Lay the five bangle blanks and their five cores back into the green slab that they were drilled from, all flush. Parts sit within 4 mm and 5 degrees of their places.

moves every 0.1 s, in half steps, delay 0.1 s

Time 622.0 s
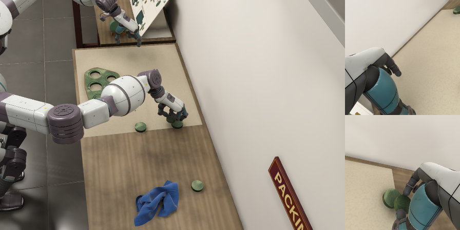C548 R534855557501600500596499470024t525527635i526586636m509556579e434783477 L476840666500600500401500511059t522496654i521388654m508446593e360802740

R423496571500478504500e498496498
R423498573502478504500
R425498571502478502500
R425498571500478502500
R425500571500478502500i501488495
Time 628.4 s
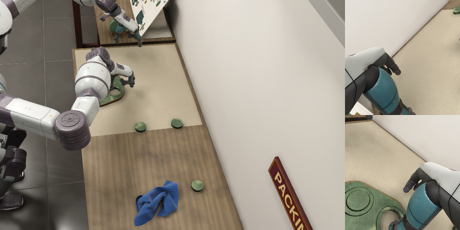C548 R476857603500600501595500531055t524507653i521609655m509554592e438796478 L477839666500600500401500511068t521503653i521382654m508446593e360802740

R558492413498514500500e470506447 L515502475
R558494411500514500500t499500500e468508449 L526504459
R560496411500512500500e468504451 L536506442
R558494413500512500500e468504457 L545506424
R558496413500514500500e472510463 L550510412
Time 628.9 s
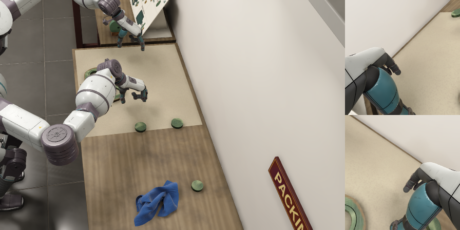C548 R492856579500600500598500518054t522507653i521609655m509554593e429797463 L482840657500600500401500511068t521503653i521382654m508446593e369801735

R558498411498514498500e472512463 L554510406500502498500
R558498411498514498500 L556510406
R558498413500514500500 L556510406
R558496413500514500500 L554508406e571494427
R558498411500514498500 L554510408e565490425
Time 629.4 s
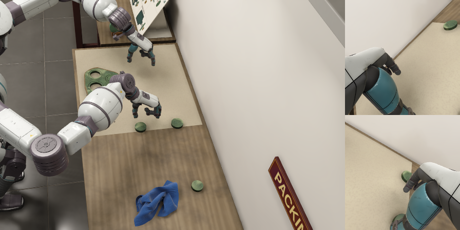C548 R508855555499600500600501506054t521507653i521609655m509554593e422799453 L497843632500600500401500512068t521503653i521382654m508446593e390801718

R558500413500514498500e483508481 L554510408
R558500413498514498500e487512487 L554512406
R558502413498514500500e489508488 L556514407
R558500413500514500500e492502490 L556512407500502496500
R558498411500514498500e494504494 L554512408
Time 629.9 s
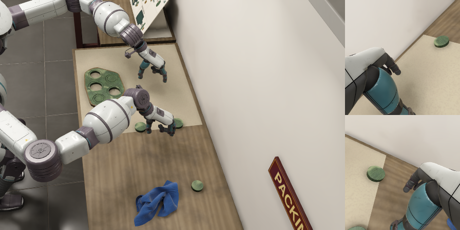C548 R525855531499600500600501492054t521507653i521609655m509554593e418801448 L512846607500600500401500512068t521503653i521382654m508446593e408800696

R558500411498514498500e496506496 L552516408
R558500413498514498500e500504500 L554512408
R558502413500514498500e504504504 L554518408
R558504413500514498500e508504508 L554520408
R560502413498514498500e511506512 L556518409
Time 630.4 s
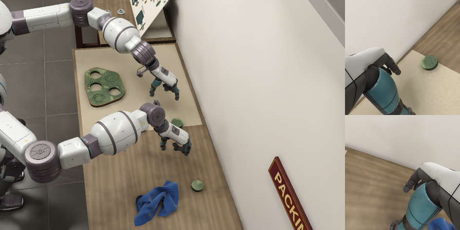C548 R541855507499600501598501479054t521507653i521609655m509554593e418802448 L527850582500600500401500513068t521503653i521382654m508446593e421802669

R558504413498514498500 L552522412500500496500
R558506413498512498500 L545524424
R558506415498512498500 L537524440
R549506428498512498500 L526522461
R540508442498512498500 L515520479
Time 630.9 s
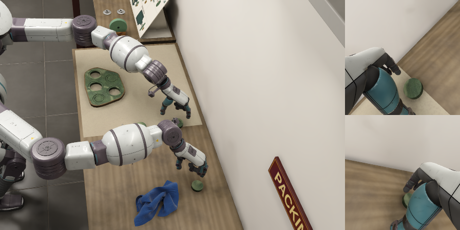C548 R558856483499600501595501467054t521507653i521609655m509554593e423803454 L541856559501600500401501513068t522503653i521382654m508446593e426807639

R528510461498510498500 L506512494
R519510475498508498500 L502504500500502498500
R510506490
hold
hold
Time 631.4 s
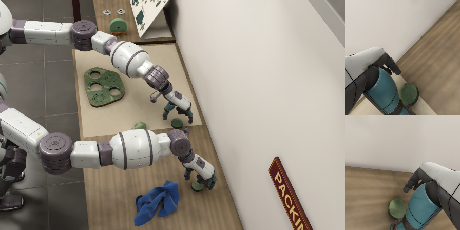C548 R565858473500600500592500460054t521507653i521609655m509554593e427803459 L543858557502600500401502514068t522503653i521382654m508446593e427809635

hold
hold
Lt500501500i501498500m500500505
Lt500504500i504494500m499496524
Lt500508499i507493500m498471550
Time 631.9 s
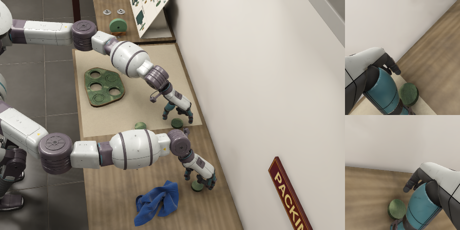C548 R565858473500600500592500460054t521507653i521609655m509554593e427803459 L543858557503600500401503514069t521503653i522381654m508446596e427809635

Lt500510498i507494500m498434554
Li505494499m499436536
Lt500504499m500456512
Lm500479500
Lm500489500
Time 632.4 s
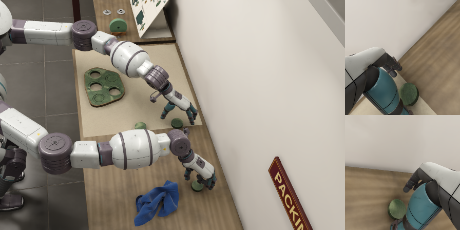C548 R565858473500600500592500460054t521507653i521609655m509554593e427803459 L543858557503600500401503514119t521514652i530371654m506377655e427809635

hold
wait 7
L498500498t500493502i500505501m500501500
L498502498t500490502i500508501m500505500
L498508500t500487501i500511501m500508500
L500514500t500488500i500511500m500510500
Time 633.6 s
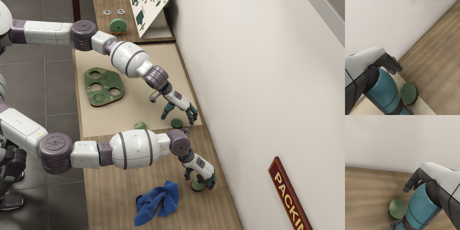C548 R565858473500600500592500460054t521507653i521609655m509554593e427803459 L543859556503600500401503514115t521509653i530375654m506371655e427809635

L500516500t500490500i500511500m500511500
L500514500t500490500i500510500m500511500e502500498
Re502506500 L500514500t500490500i500510500m500511500
L500510500t500489500i500511500m500511500
L500512500t500490500i500511500m500511500
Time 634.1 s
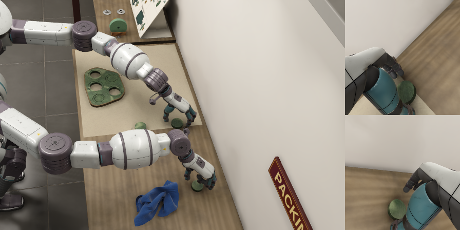C548 R565858473500600500592500460054t521507653i521609655m509554593e427804459 L543862556503600500401503514081t522491653i530392655m506388655e427810635

L500508500t500490500i500511500m500511500
L500506500t500491500i500511500m500511500
L500504502t500492500i500505500m500511500
Lt500503500i500501500m499500500
R500500500 Lt500493499i500506499m500500499
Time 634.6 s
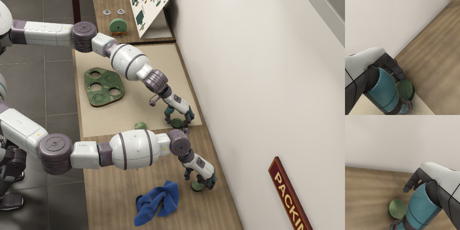C548 R565858473500600500592500460054t521507653i521609655m509554593e427804458 L543864556503600500401503514053t522479654i530406655m506405655e427812635

Lt501483497i500513498m500502499
Lt502474495i500517497m500507498
Lt502476495
Lt502473494i499521496m500509498
hold
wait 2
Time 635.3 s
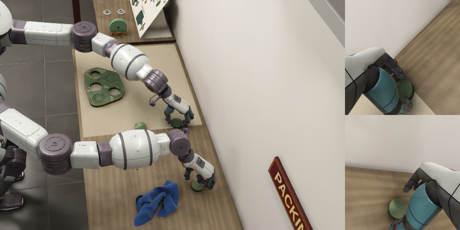C548 R565858473500600500592500460054t521507653i521609655m509554593e427804458 L543864556503600500401503514049t521477653i530408655m506407654e427812635

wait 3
Lt503474495i500519496m500507499
L500500500
L498492500
L492482502t502475495
L476470511t502476495i499518496
L459464522m501506498
L439462533t502477495e492470584
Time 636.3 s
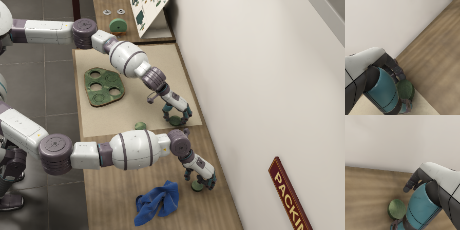C548 R565858473500600500592500460054t521507653i521609655m509554593e427804458 L539860558503600500401503514050t521478653i530408655m505407654e427810639

L424468541500502502500e484468601
L414476546e480476603
L412482546e478480595
L412484546t503475495e474484591
L410488546500502504500e472490587
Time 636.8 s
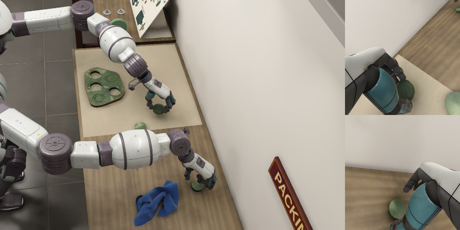C548 R565858473500600500592500460054t521507653i521609655m509554593e427804459 L517854569503600500401503515050t521478653i530408655m506407654e422803665

L410492546e468490585
L410494546500502504500e467488577
L410496546e465488574
L408498546
L410500548500502504500
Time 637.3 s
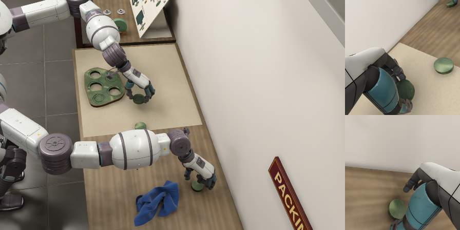C548 R565858473500600500592500460054t521507653i521609655m509554593e427804458 L492852582503600500401503516050t522478653i530408655m506407654e413800688

L410500548e459496568
L410502546e457494566
L410504546e455496564
L410504546500502504500e453498562
L410506546e451498560
